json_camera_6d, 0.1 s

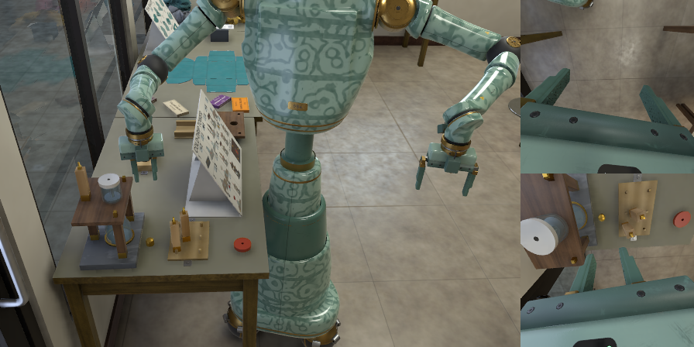R -314 7 1322, -3 81 58, 98 -10 19, 37. L 483 37 1285, -3 82 58, 98 14 -15, 110. Base. Camera 1051, 3 -82 -58
{"right": {"position": [-0.314, 0.007, 1.322], "rotation": [-0.219, -0.572, 0.791, 0.975, -0.105, 0.194], "gripper": 0.037}, "left": {"position": [0.483, 0.037, 1.285], "rotation": [0.203, -0.562, 0.802, 0.979, 0.139, -0.151], "gripper": 0.110}, "base": [0.000, 0.000, 0.000]}

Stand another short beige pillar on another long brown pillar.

{"right": {"position": [-0.281, 0.042, 1.342], "rotation": [-0.245, -0.564, 0.789, 0.969, -0.126, 0.211], "gripper": 0.037}, "left": {"position": [0.483, 0.037, 1.285], "rotation": [0.203, -0.561, 0.802, 0.979, 0.139, -0.151], "gripper": 0.110}, "base": [0.000, 0.000, 0.000]}
